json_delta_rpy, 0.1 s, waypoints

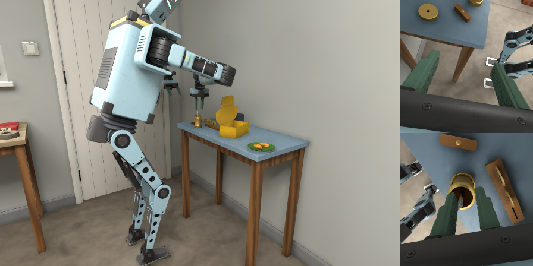R 415 12 877, 2 7 -100, 96 -28 0, 25. L 411 325 936, 0 -77 -64, -100 -1 1, 70. Base. Camera -424 -1254 1140, 53 80 -28, 83 -55 0

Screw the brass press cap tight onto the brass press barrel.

{"right": {"position": {"x": 41.3, "y": 29.3, "z": -10.3}, "rotation": {"roll": 8.5, "pitch": -2.2, "yaw": -0.2}, "grip": 0.45}, "left": {"position": {"x": 0.0, "y": -0.7, "z": -0.5}, "rotation": {"roll": -0.3, "pitch": 0.1, "yaw": 0.1}}, "base": {"forward": -0.2, "left": -0.1, "turn_left": 0.0}}
